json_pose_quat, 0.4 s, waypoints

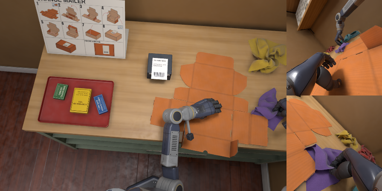R 719 -318 884, 5 3 -100, 86 50 5, 0, tips 16 34 126, 21 50 125, 4 49 126, -12 47 122, -28 49 110. L 589 -28 894, 33 -41 -85, -53 67 -53, 50, tips 16 -15 124, 21 -80 125, 4 -81 125, -12 -81 122, -27 -83 110. Base. Camera 191 168 1941, 32 12 -94, 37 -93 1
{"right": {"position": [0.719, -0.318, 0.884], "rotation": [0.012, 0.497, 0.867, 0.024], "gripper": 0.000, "thumb": [0.016, 0.034, 0.126], "index": [0.021, 0.050, 0.125], "middle": [0.004, 0.049, 0.126], "ring": [-0.012, 0.047, 0.122], "little": [-0.028, 0.049, 0.110]}, "left": {"position": [0.589, -0.028, 0.894], "rotation": [0.093, -0.317, 0.908, -0.258], "gripper": 0.050, "thumb": [0.016, -0.015, 0.124], "index": [0.021, -0.080, 0.125], "middle": [0.004, -0.081, 0.125], "ring": [-0.012, -0.081, 0.122], "little": [-0.027, -0.083, 0.110]}, "base": [0.000, 0.000, 0.000]}

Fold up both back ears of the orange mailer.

{"right": {"position": [0.728, -0.323, 0.884], "rotation": [0.013, 0.496, 0.868, 0.025], "thumb": [0.017, 0.057, 0.118], "index": [0.020, 0.039, 0.121], "middle": [0.005, 0.043, 0.123]}, "left": {"position": [0.589, -0.029, 0.887], "rotation": [0.091, -0.318, 0.908, -0.258], "gripper": 0.061, "thumb": [0.017, -0.004, 0.124]}}
